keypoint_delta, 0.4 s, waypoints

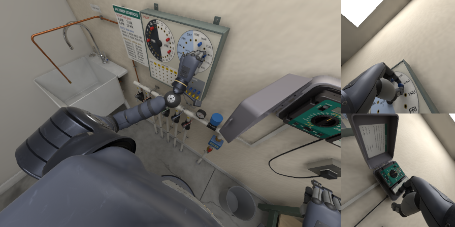R 447 432 17, 65 32 69, -5 -88 47, 11, tips 15 28 125, 16 64 125, 6 44 75, -10 40 66, -21 39 60. L 136 257 472, 60 0 80, 0 100 0, 2, tips 15 -34 124, 16 -57 125, 7 -45 62, -10 -42 56, -22 -42 51. Base. Head 36 55. Camera 1516, 0 82 57, 100 0 0

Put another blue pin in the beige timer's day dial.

R500500500499496502500504498t501500500i500500500m500500500r500500501l500501500 L501501502500507500500493500t500505500i499495500m500500500r500501500l501501501 B500500500
